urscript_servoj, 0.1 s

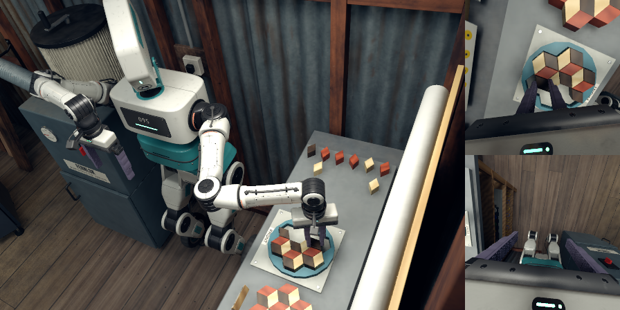R joints 134 3 -95 77 -47 97 -106, 370 42 1174, 0 0 -100, 0 -100 0, 128. L joints 86 23 85 89 -87 -97 98, 237 663 927, 0 0 -100, 50 -87 0, 30. Torso joints 343. Base. Camera 877 923 2073, -55 -43 -71, -47 87 -16
servoj([2.3342, 0.0575, -1.6650, 1.3404, -0.8177, 1.6991, -1.8447]) # right
rq_move(0) # right
servoj([1.5049, 0.3949, 1.4750, 1.5560, -1.5116, -1.6910, 1.7149]) # left
rq_move(196) # left
set_torso([0.343])
set_base([0.000, 0.000, 0.0000])

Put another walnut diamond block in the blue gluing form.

servoj([2.3340, 0.0567, -1.6651, 1.3395, -0.8177, 1.6993, -1.8449]) # right
servoj([1.5029, 0.3953, 1.4777, 1.5550, -1.5099, -1.6893, 1.7156]) # left
rq_move(166) # left
